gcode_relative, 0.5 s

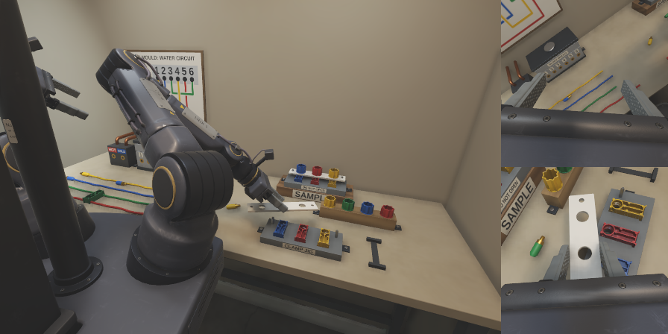R 374 -338 87, 20 -69 -69, -96 -27 0, 43. L 312 240 368, 74 -37 -56, -63 -69 -37, 110. Base. Camera -327 -375 491, 91 17 -38, 19 -98 2

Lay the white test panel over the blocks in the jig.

T1 G91 G1 X-26.0 Y-61.7 Z-12.7 A-0.1 B0.0 C-21.2 S32.9
T2 G91 G1 X0.4 Y-0.8 Z0.1
